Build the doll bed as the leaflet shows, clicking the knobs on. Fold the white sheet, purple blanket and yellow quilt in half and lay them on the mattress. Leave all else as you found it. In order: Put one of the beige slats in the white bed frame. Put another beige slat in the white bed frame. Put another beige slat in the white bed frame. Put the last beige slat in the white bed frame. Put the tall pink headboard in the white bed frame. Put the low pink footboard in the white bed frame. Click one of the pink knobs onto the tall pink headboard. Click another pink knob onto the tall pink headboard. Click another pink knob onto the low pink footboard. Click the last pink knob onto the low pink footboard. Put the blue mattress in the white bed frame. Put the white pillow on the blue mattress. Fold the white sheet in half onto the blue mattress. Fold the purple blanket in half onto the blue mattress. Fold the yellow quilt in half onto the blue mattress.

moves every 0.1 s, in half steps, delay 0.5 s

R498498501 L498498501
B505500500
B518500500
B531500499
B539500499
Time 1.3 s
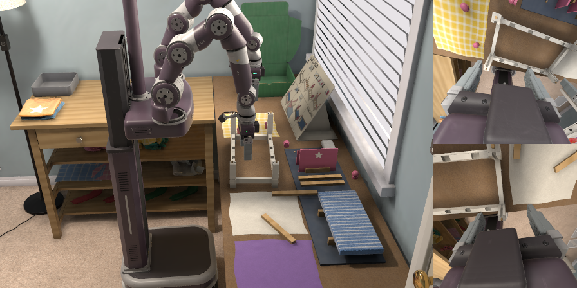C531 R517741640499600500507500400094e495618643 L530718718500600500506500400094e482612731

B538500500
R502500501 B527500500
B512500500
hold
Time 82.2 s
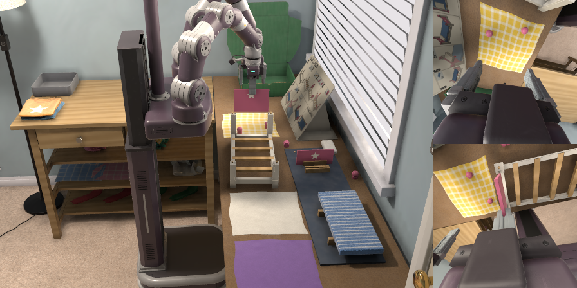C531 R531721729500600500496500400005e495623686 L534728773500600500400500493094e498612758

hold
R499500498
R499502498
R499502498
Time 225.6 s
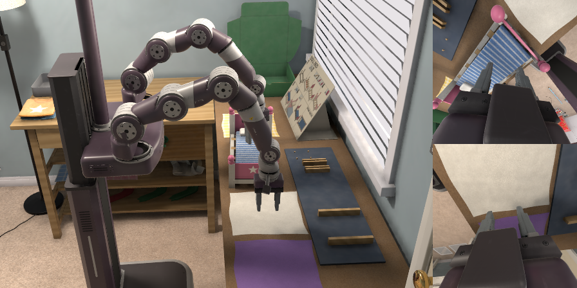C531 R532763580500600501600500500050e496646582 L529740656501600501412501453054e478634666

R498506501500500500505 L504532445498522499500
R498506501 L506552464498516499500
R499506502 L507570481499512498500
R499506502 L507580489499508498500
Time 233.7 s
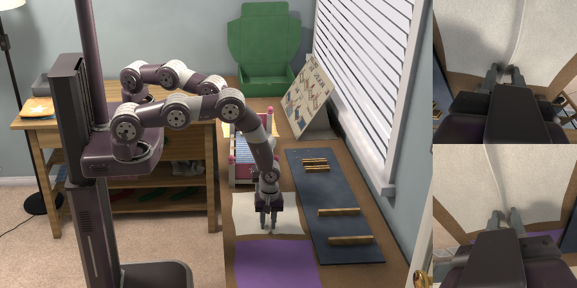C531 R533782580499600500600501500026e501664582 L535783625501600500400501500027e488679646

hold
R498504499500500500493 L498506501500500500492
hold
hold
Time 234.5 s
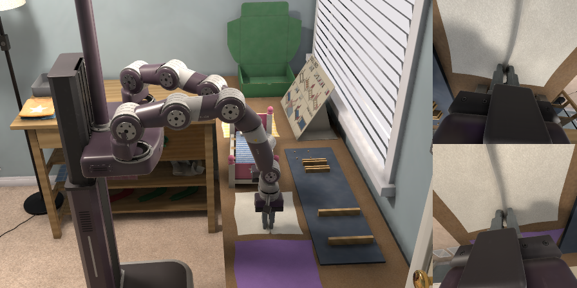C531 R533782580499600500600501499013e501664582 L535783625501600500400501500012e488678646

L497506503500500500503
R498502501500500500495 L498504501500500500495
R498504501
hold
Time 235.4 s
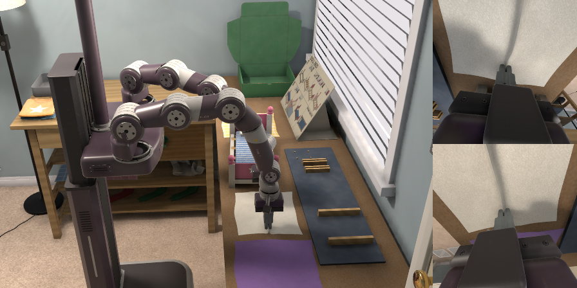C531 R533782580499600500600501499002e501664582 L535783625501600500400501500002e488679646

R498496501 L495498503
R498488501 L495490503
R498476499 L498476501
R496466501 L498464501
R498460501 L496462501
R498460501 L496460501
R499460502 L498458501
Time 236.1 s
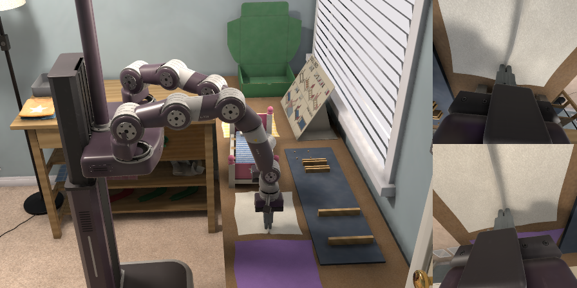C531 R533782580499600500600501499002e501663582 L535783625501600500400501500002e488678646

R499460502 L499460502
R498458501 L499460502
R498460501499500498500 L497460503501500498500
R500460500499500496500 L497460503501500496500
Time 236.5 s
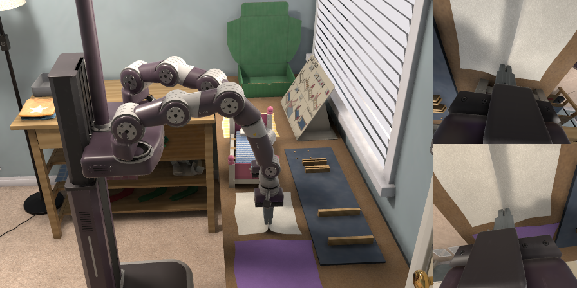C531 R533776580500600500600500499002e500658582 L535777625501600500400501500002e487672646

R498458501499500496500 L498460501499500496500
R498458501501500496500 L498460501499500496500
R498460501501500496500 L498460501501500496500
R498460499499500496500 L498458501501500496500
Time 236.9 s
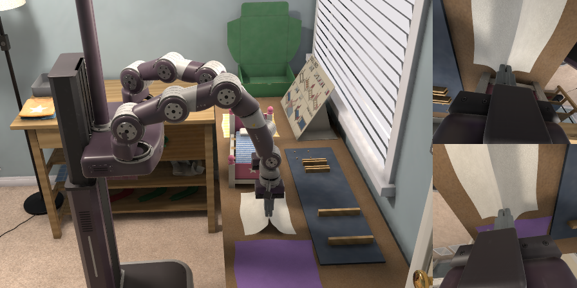C531 R533767580499600500600501499002e498650582 L535768625501600500400501500002e486664647

R499460502499500496500 L498460501499500496500
R499460502499500496500 L499460502500500494500
R498460501499500496500 L499462504
R498464501501500496500 L498464501501500496500
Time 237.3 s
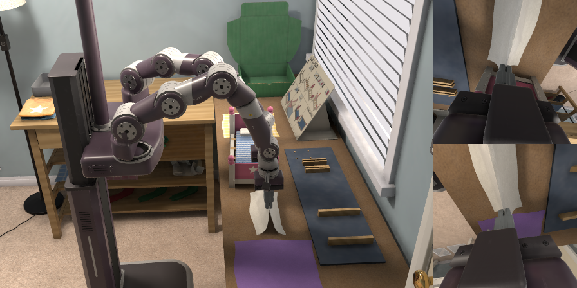C531 R533759580503600500600497499002e494642582 L535760625504600500400504500002e484656647

R498468501501500496500 L498468501
R498478501 L498478501501500498500
R499486502 L498486501
hold
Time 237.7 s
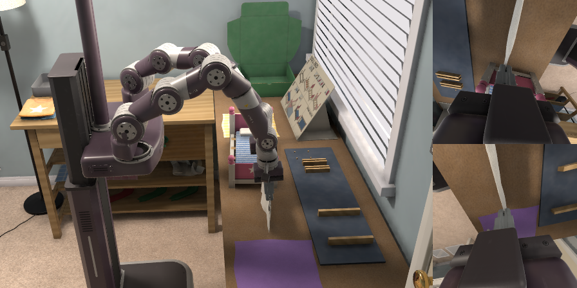C531 R533750580507600499600493499002e490635582 L535751625508600500400508500002e481649648

hold
R498498499 L499498502
hold
R498498501
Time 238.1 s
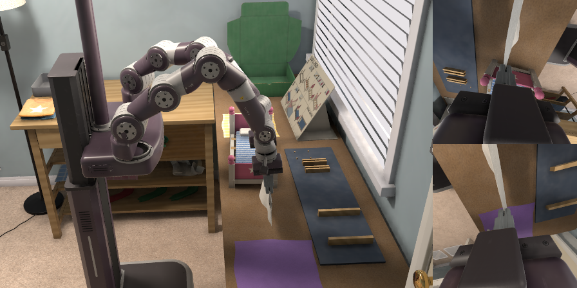C531 R533744580509600500600491499002e487630582 L535745625510599500401510500002e479644648

hold
hold
hold
hold
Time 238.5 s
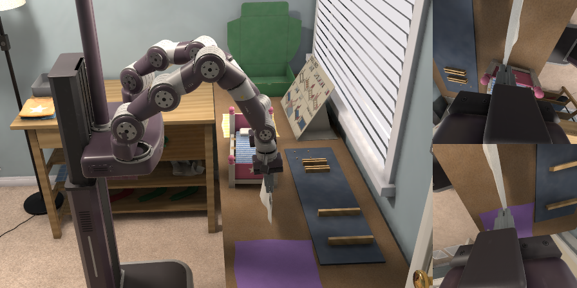C531 R533743580509600500600491499002e487630582 L535744625510599500401510500002e479643648

hold
R498488501499498496500 L497488503499500498500
R497476503500498492500 L497478503499500496500
R496462505500500492500 L497464503500500494500
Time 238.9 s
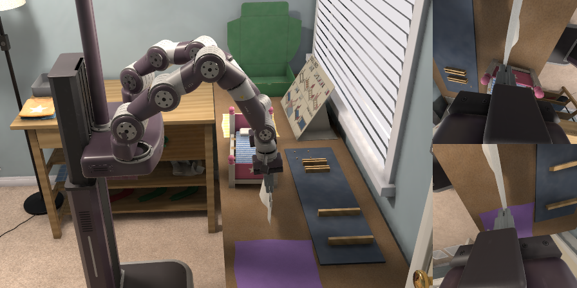C531 R533743580509600500600491499002e487630582 L535744625510599500401510500002e479643648

R497452503500500492500 L497452503500500492500
R496446505500500492500 L496444505500500492500
R496444505500500492500 L498444506500500492500
R498446508500500492500 L500448508500500492500
R496452514500500494500 L496454514500500492500
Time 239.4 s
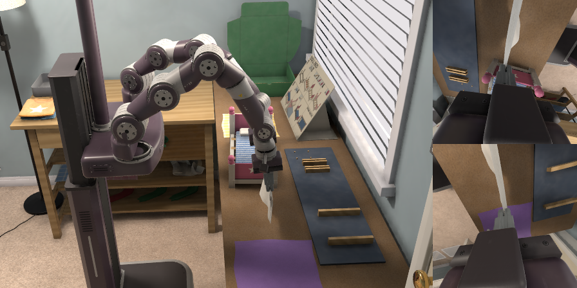C531 R533741580512599500599488500002e485628582 L535742625512599500401512500002e478641649

R497464526500500494500 L497464526502500494500
R496474538499502496500 L496474538501500496500
R495486548 L495486548
R494492554501500498500 L496492555501502498500
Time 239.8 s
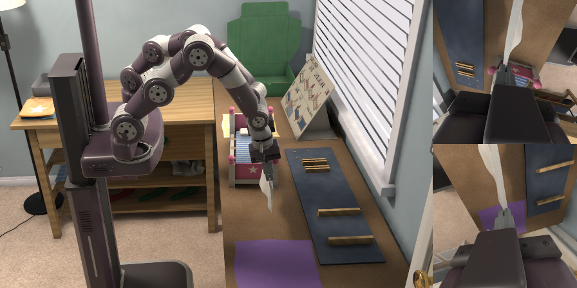C531 R533730580519598500598481500002e478620583 L535731626518598500402518500002e473633651

R493494556 L495496557501502498500
R493496558501500498500 L496496555
R493496558501502498500 L496496555
R493496558 L493496556501500498500
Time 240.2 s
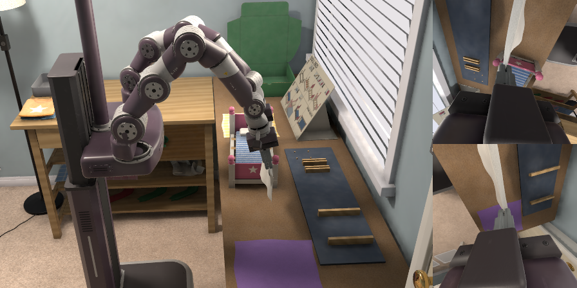C531 R533722585523597499597477499002e472615586 L534723631523597500403523500002e469627655

R493496556 L493496556
R491496556502500499500 L495496557
R491496556 L496496555501502498500
R493496556 L496494555
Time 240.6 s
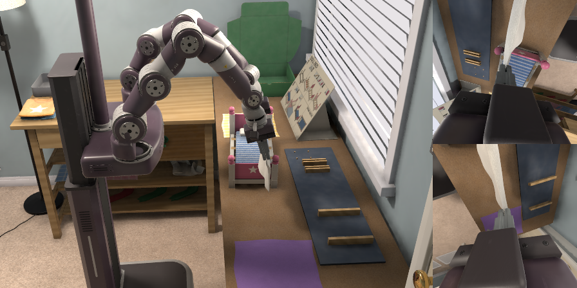C531 R532721597524597499597476499002e471615592 L534722643524597499403524501002e467623661

R493496556501500498500 L495496557
R493496556 L496496555
R495498557 L497496555501500498500
R499498556501502498500 L502498554501502498500
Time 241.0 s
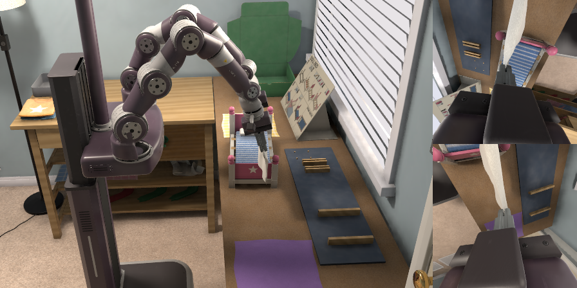C531 R531720610525597499597475498002e470615598 L533722655525597499403525502002e466621667

R504498553 L506500553
R506500553 L508500554502500499500
R508500554 L510500555
R508500556 L511498553504500499500
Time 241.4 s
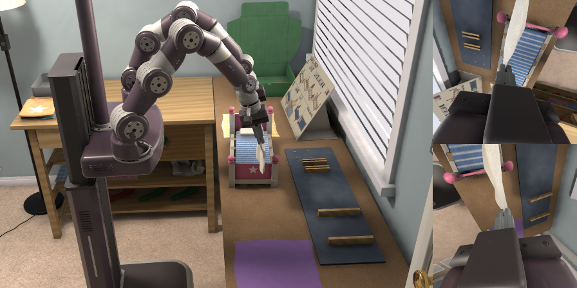C531 R530720622526597499597474498002e469616604 L533721668526597499403526503002e465619673

R508500556502500499500 L511498553
R509500552 L509500552505500497500
R509502552501502498500 L511500553507500498500
R510502548 L512502549506500500500
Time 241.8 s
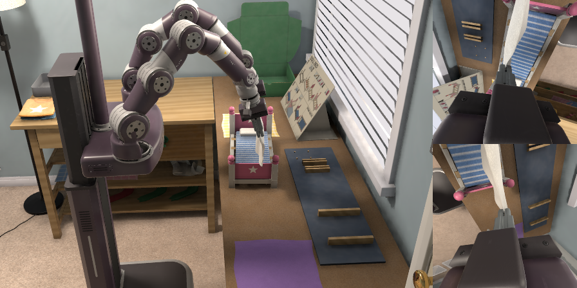C531 R531720634527596498596473497002e470619611 L534721680527596499404527503002e466619679

R514508541 L518508540504500499500
R521514530 L523514531504500499500
R531522517 L530522519
R536528506 L535528507
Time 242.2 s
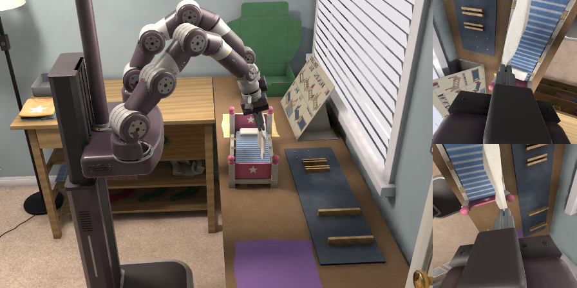C531 R534720647527596498596473497002e471624617 L537721692527596501404527504002e467621685

R535530501 L535528501
R529526500 L530524498
R519518497 L519516497
R511510497 L511508497
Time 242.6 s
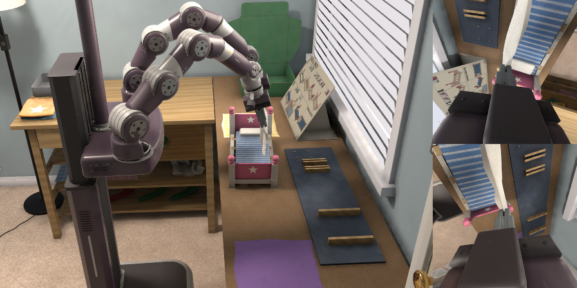C531 R537722656527596497596473496002e474630623 L541724701527596504404527505002e471625689

hold
R501498498501500498500
R499498498 L499498498
hold
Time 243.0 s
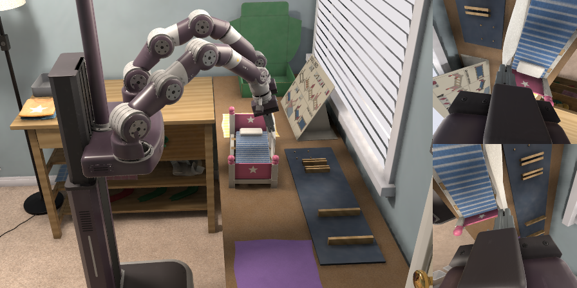C531 R545729657527596498596473496002e479639625 L549730703527596505404526506002e478632690

hold
hold
hold
hold
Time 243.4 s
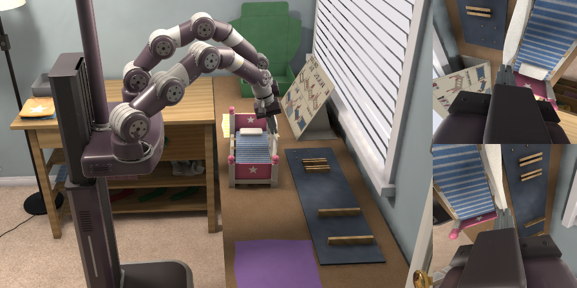C531 R547730657528596498596472496002e481641625 L550731703527596505404527506002e479634690

hold
R497498495 L497498495
hold
R499498496
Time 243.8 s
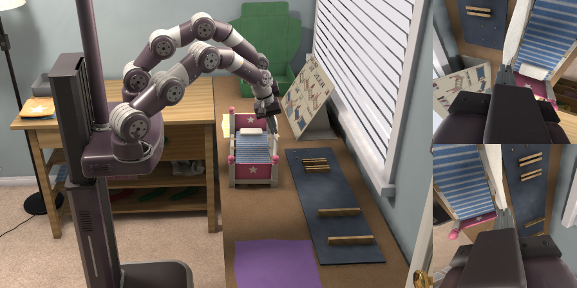C531 R547730657528596498596472496002e481641625 L550732703527596505404527506002e479634690

hold
hold
R497502497 L499502498
R497508497502502501500 L499506496
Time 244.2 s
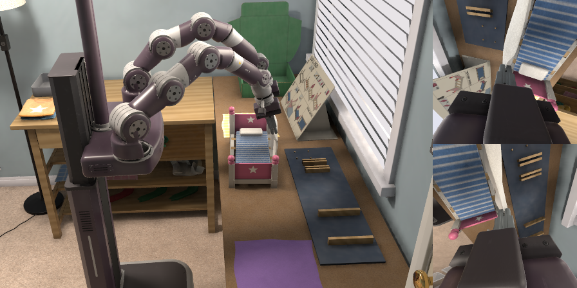C531 R547730657528596498596472496002e481640625 L550732703527596505404527505002e479634690

R496514499 L499514496
R496520499 L499520498
R494520500501500498500 L494520500501500498500
R487516501501500496500 L487516501501500496500
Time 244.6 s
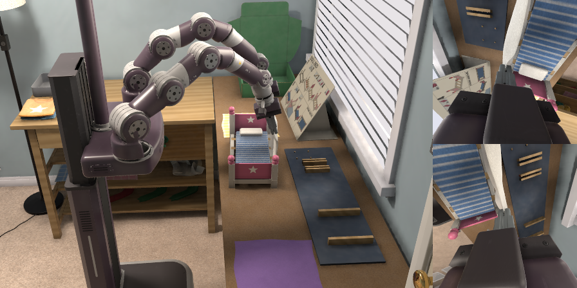C531 R547730657528596498596472496002e481640625 L550732702527596505404527506002e479634690

R479512501502500494500 L481510501502500494500
R475508500500500494500 L475506500502500492500
R471508498500500492500 L471506498502500492500
R472508497500500492500 L472510497502500492500
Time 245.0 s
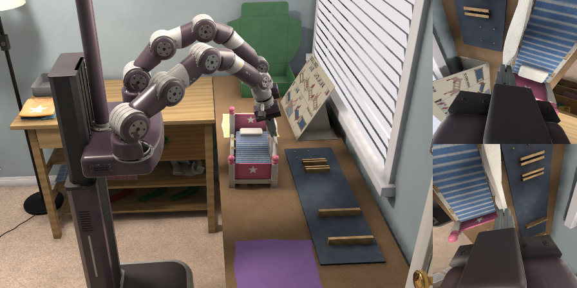C531 R546734657527596498596473495002e481642625 L550735702527596505404527506002e480636690

R475512493498500491500 L474512495503500490500
R475514493498500491500 L474514495503500490500
R474514497501500490500 L474514495503500490500
R474516497501500490500 L474514497503500490500
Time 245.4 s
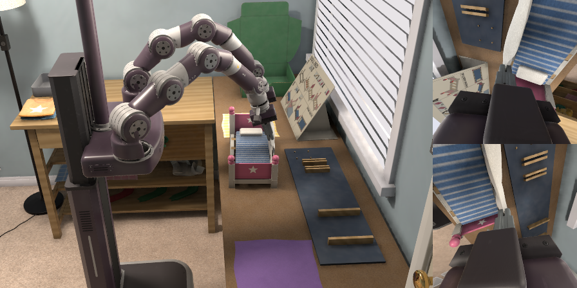C531 R543737657531595499595469495002e480641626 L547738703531595505405531506002e479635690

R474516497499500489500 L476516498503500490500
R474518497499500489500 L478518498503500490500
R476516498501500490500 L476518498503500490500
R474518497500500492500 L476516498503500490500
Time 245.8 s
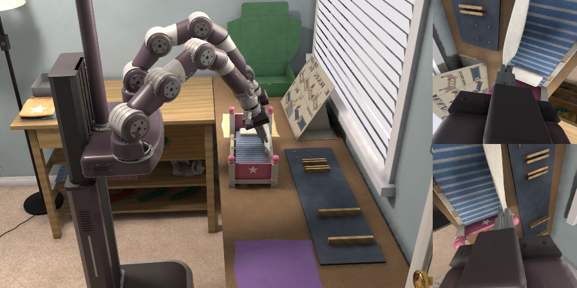C531 R538740657537593498593462495002e477638628 L542741702537592507407537506002e476633690

R474518497501500490500 L477514500503500488500
R476516498501500490500 L475516500503500488500
R478516498499500489500 L475518500501500490500
R476518498499500489500 L478518498501500490500
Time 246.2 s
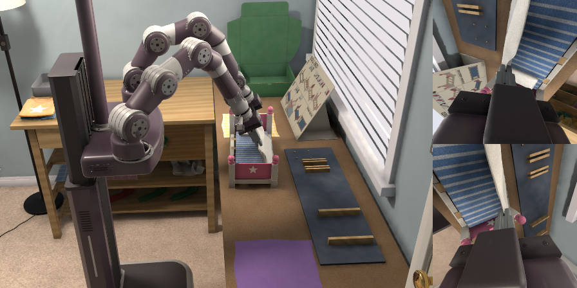C531 R533744657545589498589455495002e474638630 L537745702544589508410544507002e475634690

R476518498499500489500 L478518498501500490500
R476518498501500490500 L477516500501500488500
R478516498501500490500 L475516500499502487500
R475518500499500489500 L475518500497502489500
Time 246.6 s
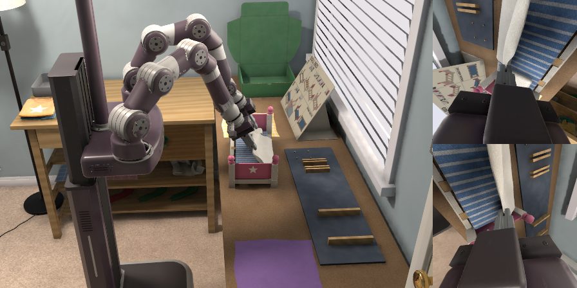C531 R528748657552586498585448495002e470641632 L532749702551585510414551508002e474636690

R475518500499502489500 L477518500497502489500
R476518498499500489500 L477518500495502488500
R476516498499500489500 L476516498493502488500
R476516498501500490500 L476514498495502488500
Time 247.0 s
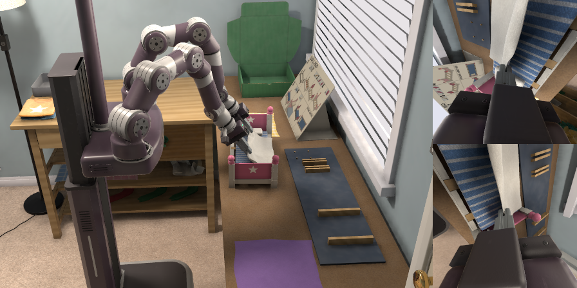C531 R523752657558581498581442496002e467645635 L527753702558581510418557508002e474640692

R478514498500500492500 L477512500494504490500
R482510499500500492500 L481512501494504492500
R486508498 L488508499495502495500
R490504497 L490504497
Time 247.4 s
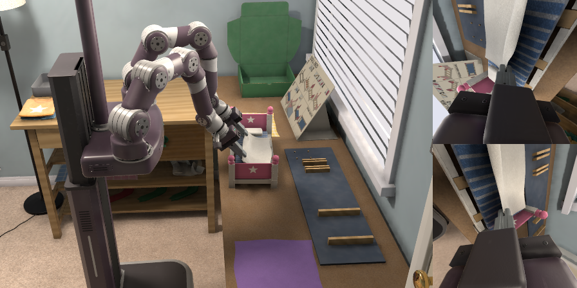C531 R518757657565576497576435496002e463649638 L522758702565576507424564507002e475645695

Re513494530
Re515494529
Re515494529
Re515494529 L498498499498500499500
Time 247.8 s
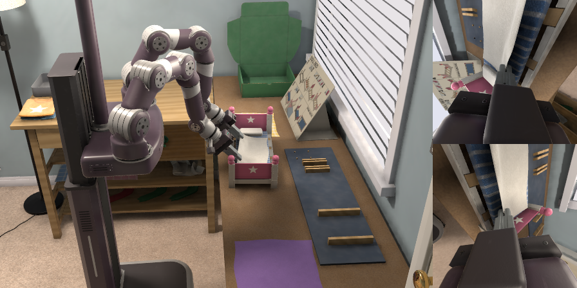C531 R514760657570571497571430496002e459654641 L518761703570571502429570506002e474650701

R498500499501500498500
hold
hold
hold
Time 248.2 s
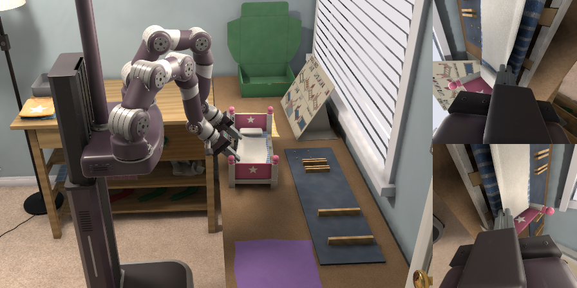C531 R513761657570571497571430496002e459654641 L516762702571571501429571505002e474651701

R499498498500500500515 L499496498501500498515
R499498498500500500509 L499496498501500498509
hold
hold
